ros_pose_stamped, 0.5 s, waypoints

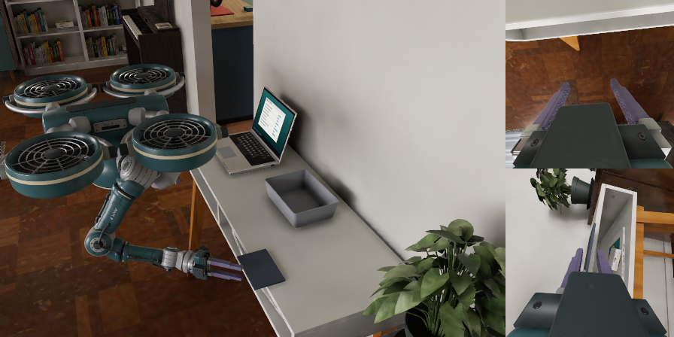R 243 -447 773, 77 -64 2, -6 -10 -99, 26. L 211 278 701, 0 0 -100, 0 -100 0, 80. Camera -89 -1411 1763, 31 79 -52, 93 -37 -1
right_pose: {position: {x: 0.2430, y: -0.4470, z: 0.7734}, orientation: {x: -0.335, y: 0.616, z: -0.661, w: 0.266}}
right_gripper: {position: 0.0264}
left_pose: {position: {x: 0.2114, y: 0.2781, z: 0.7011}, orientation: {x: -1.000, y: 0.000, z: 0.000, w: 0.000}}
left_gripper: {position: 0.0800}

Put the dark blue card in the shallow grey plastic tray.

right_pose: {position: {x: 0.2775, y: -0.4754, z: 0.7724}, orientation: {x: -0.300, y: 0.639, z: -0.641, w: 0.300}}
left_pose: {position: {x: 0.2113, y: 0.2782, z: 0.7010}, orientation: {x: -1.000, y: 0.000, z: 0.000, w: 0.000}}
